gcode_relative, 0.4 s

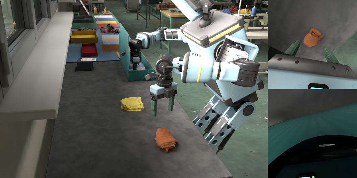R 447 -371 40, 1 0 -100, -1 -100 0, 1. L 483 463 161, 0 1 -100, -92 -40 0, 80. Base. Camera 801 1470 710, -17 -90 -40, -98 18 2

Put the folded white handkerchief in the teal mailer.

T1 G91 G1 X11.8 Y0.9 Z-4.7 A0.0 B0.0 C0.0 S1.6
